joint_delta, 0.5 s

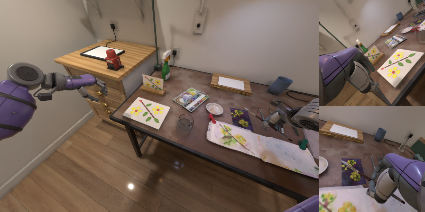R joints 126 119 -114 125 38 -63 94, 314 -547 118, 18 6 -98, 37 -93 1, 0, tips 18 37 106, 19 54 107, 6 45 63, -10 43 56. L joints 83 37 -39 80 89 -66 -39, 619 132 190, 13 -25 -96, -45 85 -28, 32, tips 15 -23 124, 21 -70 126, 4 -70 125, -13 -71 122. Torso joints 392. Base. Camera 176 -22 522, 66 -19 -72, -28 -96 0

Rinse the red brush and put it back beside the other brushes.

R500500500501500499500500t500511494i503487490m500500500r500500500 L500500500499500500499500t500500500m500500500r500500500 B515418522
